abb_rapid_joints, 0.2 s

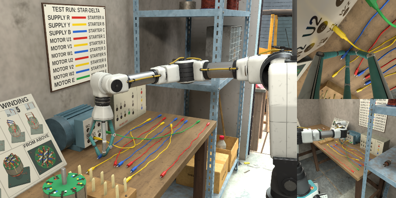R joints 89 17 -88 80 85 -84 -126, 679 14 11, 1 10 -100, -99 -15 -2, 6, tips 0 -12 199, 7 6 197, -2 6 197. Torso joints 275. Base. Camera 74 900 533, 40 -88 -27, -91 -41 -1
MoveAbsJ [88.8,17.1,-88.1,80.3,85.5,-83.5,-125.8], vmax, fine, tool0;
g_MoveTo 5.7;
Set_thumb [0.0,-12.2,198.6];
Set_index [7.0,5.9,197.5];
Set_middle [-2.4,6.0,196.9];
Set_torso [275.0];
Set_base [0.0,0.0,0.0];

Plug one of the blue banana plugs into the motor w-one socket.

MoveAbsJ [90.4,17.9,-87.4,81.5,86.8,-84.9,-124.9], vmax, fine, tool0;
g_MoveTo 7.4;
Set_thumb [0.0,3.8,192.6];
Set_index [-8.9,-5.1,190.5];
Set_middle [10.6,-6.0,189.9];
Set_torso [275.9];
Set_base [0.1,0.1,0.0];
